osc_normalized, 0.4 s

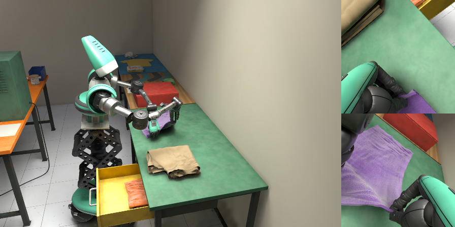R 527 -127 934, -1 1 -100, 11 99 0, 0, tips 15 38 125, 21 50 126, 8 51 126, -12 47 121, -27 49 110. L 367 -125 825, -2 38 -93, -4 92 38, 0, tips 16 -38 125, 21 -51 126, 4 -50 126, -13 -47 121, -27 -49 109. Base. Camera 72 -1836 1841, 23 87 -43, 97 -25 1

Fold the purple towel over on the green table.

[0.000, 0.000, 0.000, 0.000, 0.000, 0.000, 1.00, 0.000, 0.000, 0.000, 0.000, 0.000, 0.000, 0.000, 0.000, 0.000, 0.000, 0.000, 0.000, 0.000, 0.000, 0.000, -0.001, -0.014, -0.002, 0.000, 0.000, 0.000, 1.00, 0.000, 0.000, 0.000, 0.000, 0.000, 0.000, 0.000, 0.000, 0.000, 0.000, 0.000, 0.000, 0.000, 0.000, 0.000, 0.000, 0.000, 0.000]
